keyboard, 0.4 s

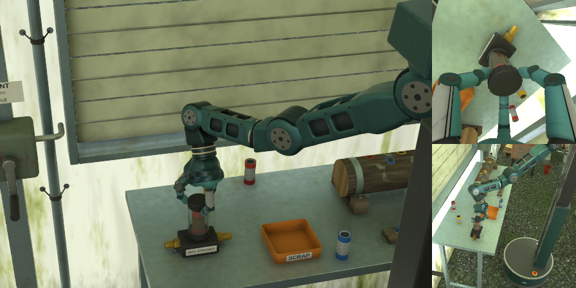R -14 1102 1473, -8 98 19, -36 -21 91, 48, tips 0 -33 151, 29 17 151, -26 15 151. Base. Camera 1254, 1 53 85, 100 -2 0

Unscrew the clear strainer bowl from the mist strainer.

> d1 w1 q49 x15
